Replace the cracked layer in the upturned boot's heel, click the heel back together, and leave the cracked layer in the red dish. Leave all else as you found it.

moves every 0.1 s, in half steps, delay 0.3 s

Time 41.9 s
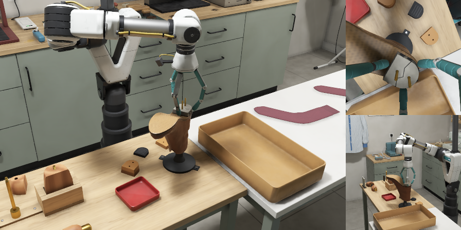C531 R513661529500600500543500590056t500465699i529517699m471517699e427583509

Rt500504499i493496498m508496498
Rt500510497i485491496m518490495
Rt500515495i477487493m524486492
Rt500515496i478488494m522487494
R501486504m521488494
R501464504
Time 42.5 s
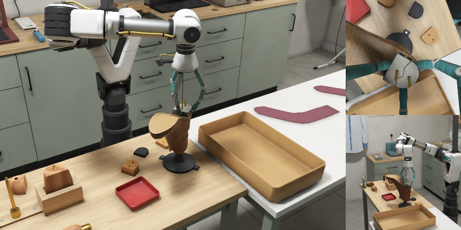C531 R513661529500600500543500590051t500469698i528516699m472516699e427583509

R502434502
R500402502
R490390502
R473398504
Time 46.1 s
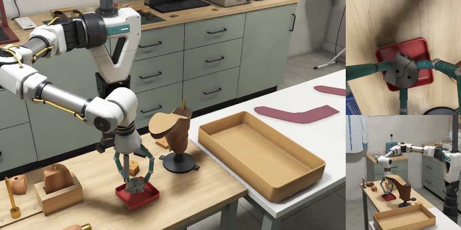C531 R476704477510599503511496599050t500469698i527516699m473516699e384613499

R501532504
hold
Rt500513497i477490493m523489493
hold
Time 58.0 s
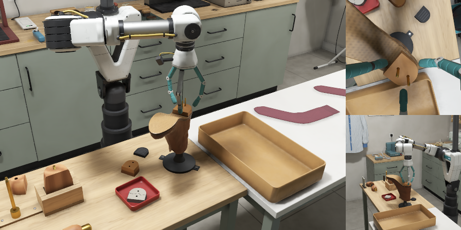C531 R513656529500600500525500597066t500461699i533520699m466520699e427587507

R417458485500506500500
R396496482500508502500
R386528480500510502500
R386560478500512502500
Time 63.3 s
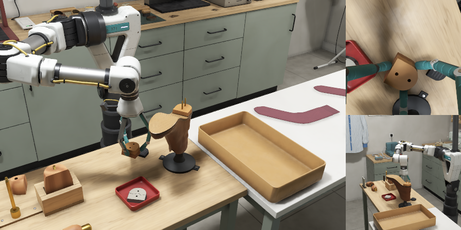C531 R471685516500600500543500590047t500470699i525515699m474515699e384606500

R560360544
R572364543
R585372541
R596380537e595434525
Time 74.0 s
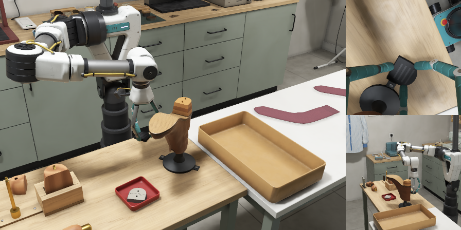C531 R479688538500600500543500590042t500474699i524515699m475514699e400605499

R552354504e535430520
R560358505e541428522
R566364502
R577372500m521488494
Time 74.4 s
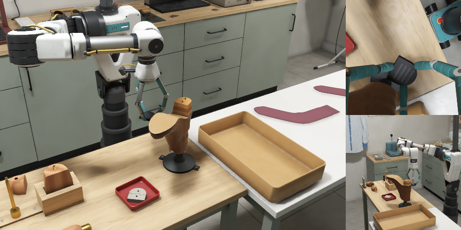C531 R485666538500600500543500590042t500474699i524515699m475514699e404595501

R586390491
R596414480
R600448469
R599482461
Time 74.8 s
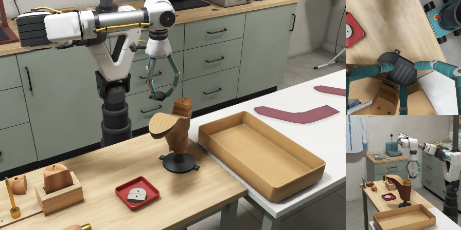C531 R495649537500600500543500590042t500474699i525514699m476515699e413584505

R583512462
R555534474
R528536486
R511526496
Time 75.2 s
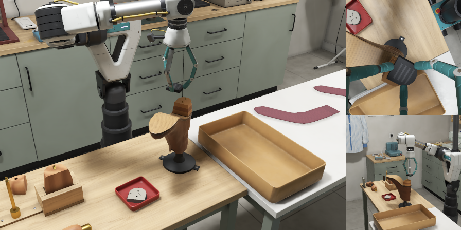C531 R511644531499600500543500590042t500474699i525514699m476515699e425583508

R504512501t500515496i479489493
hold
hold
hold
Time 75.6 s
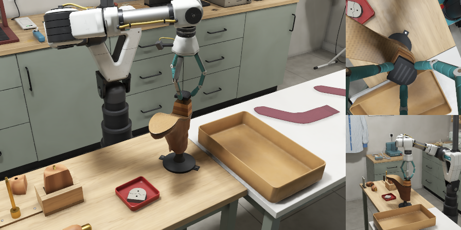C531 R513648529500600500543500590042t500474699i524515699m476515699e427585508

hold
R500500502
R500504502
R500508500500498500500
R500510502
R502512502
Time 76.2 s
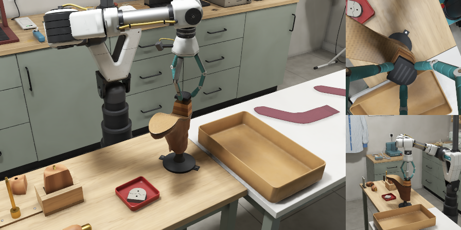C531 R513649529500600500543500590042t500474699i524515699m476515699e427585508

R502512502
R502510502
hold
hold
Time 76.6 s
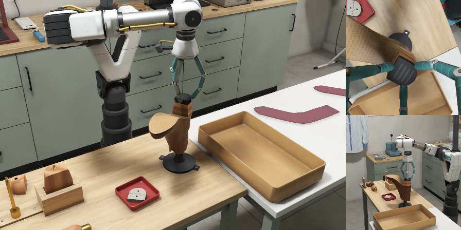C531 R513650529500600500542500591042t500474699i524515699m476515699e427586508

hold
R501504504t500525492i468481487m534481486
R501508504t500536486i455473478m547474477
R501514504t500537486i454473477m548473476
R499518504i453473477
R499524504
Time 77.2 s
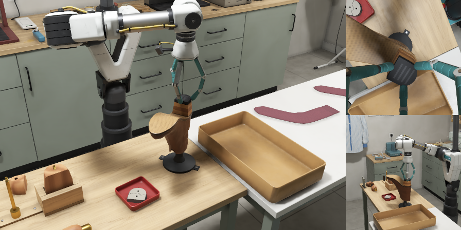C531 R513651529500600500542500591041t500475698i524515698m476515699e427587507

R501528504
R502532502
R501534504t500537486i454473478m547472477
hold
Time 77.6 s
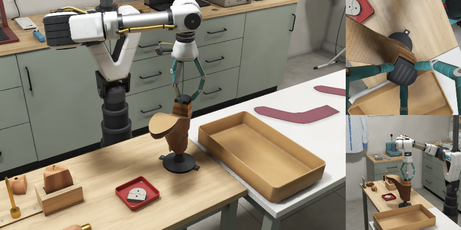C531 R513652529501600500542500591041t500475698i524515698m476515698e427587507

hold
R500532502
hold
hold
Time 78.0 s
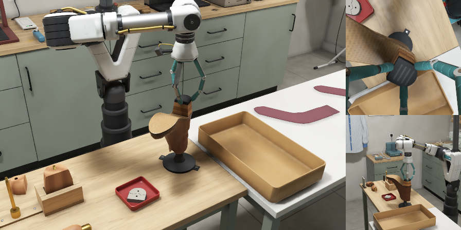C531 R513652529501600500542500591041t500475698i524514698m476514698e427588507

R500522502
R500512502
R502504502
R501498504
R499494504
R499492504
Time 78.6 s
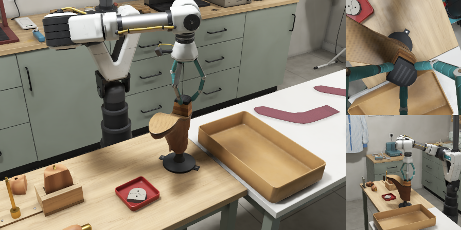C531 R513652529501600500542500591041t500475698i524514698m476514698e427588507

hold
hold
hold
hold
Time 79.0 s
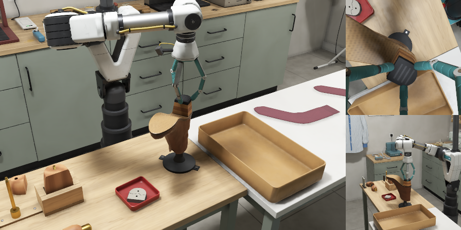C531 R513652529500600500542500591041t500475698i524514698m476514698e427587507

R499496504t500529490i464479485m536478485
R499498504t500510498i487492497m513492497
Rt500499500i501500500m499500500
Rt500499500i501501500m499501500
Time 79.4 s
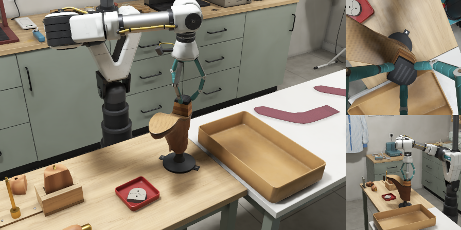C531 R513651529500600500542500591045t500473698i525515699m474515699e427587507

Rt500499500i501501500m499501500
R502498502t500499500i501501500m499501500
R502488502t500494500i505502500m496502500
R502478502t500486500i510505500m490506500
R501460504t500487501m491505500
R501442504i506503501m494503500
R501420504
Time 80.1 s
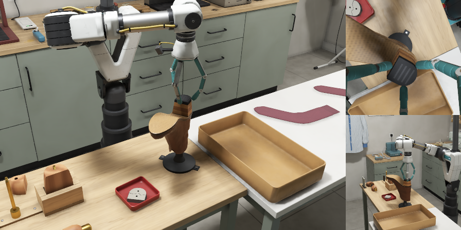C531 R513650529500600500542500591063t500463698i532519699m467520699e427587508

R502404502
R502408502
R500422502
R499450504500500502500
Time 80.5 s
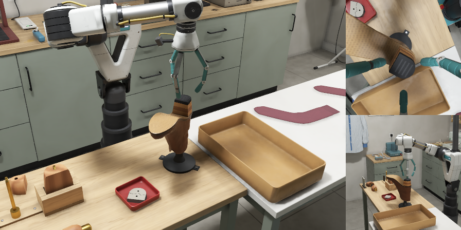C531 R513640529500600500542500591071t500458699i536521700m464521699e428582509

hold
R501488504
hold
hold
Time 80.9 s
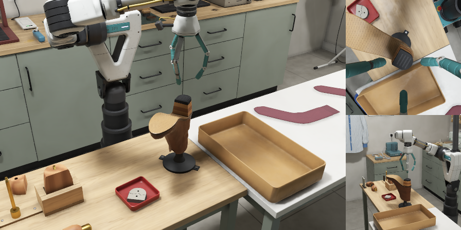C531 R513631529500600500542500591071t500458699i536521700m464521699e428578512

hold
hold
hold
hold
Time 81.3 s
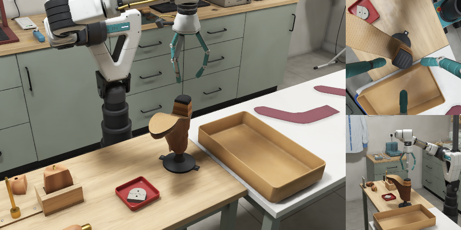C531 R513630529499600500542500591071t500458699i536521700m464521699e429577512

hold
hold
hold
hold
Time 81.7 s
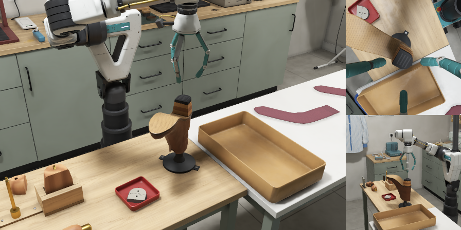C531 R513630529499600500542500591071t500458699i536521700m464521699e429577512

hold
hold
hold
hold
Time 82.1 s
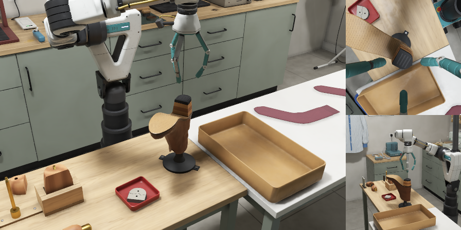C531 R513630529499600500542500591071t500458699i536521700m464521699e429577512

done
